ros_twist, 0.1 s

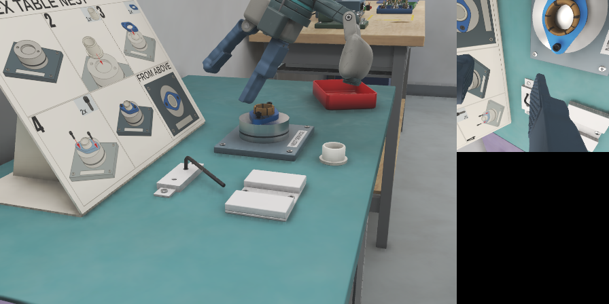R 543 249 105, 34 34 -88, -91 -12 -40, 68. Camera 19 829 297, 65 -67 -35, -72 -69 -2

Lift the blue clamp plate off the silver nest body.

twist: {linear: {x: 0.011, y: -0.076, z: 0.029}, angular: {x: 0.98, y: 0.50, z: -0.57}}
gripper: {position: 0.068}
